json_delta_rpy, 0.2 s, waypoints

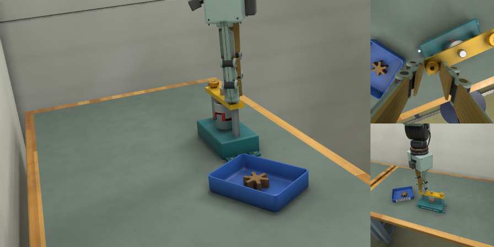R 780 0 164, 0 0 -100, -55 -84 0, 34. Camera 1197 1045 510, -25 -90 -35, -95 30 -10

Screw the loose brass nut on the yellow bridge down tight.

{"arm": {"position": {"x": 0.1, "y": 0.0, "z": 0.2}, "rotation": {"roll": 0.0, "pitch": 0.0, "yaw": 19.0}, "grip": 0.10}}
